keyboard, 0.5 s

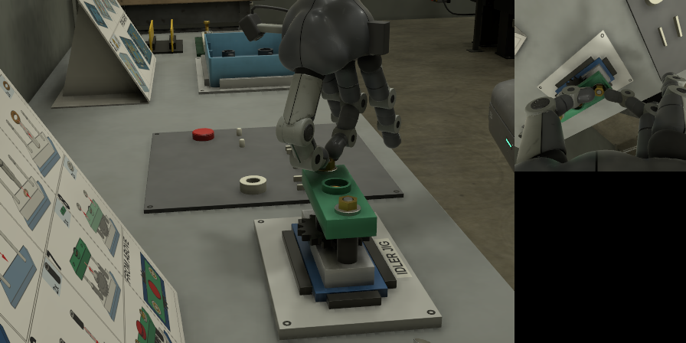R 69 264 739, 0 100 0, 55 0 84, 14, tips 0 -21 159, 30 109 169, 0 17 161, -30 107 170. Camera 1231, -1 35 94, 100 2 0

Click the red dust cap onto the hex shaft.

> a26 r13 w61 z29 thumb 0 -11 -1 index 0 15 -11 middle 0 13 -1 ring 0 16 -12
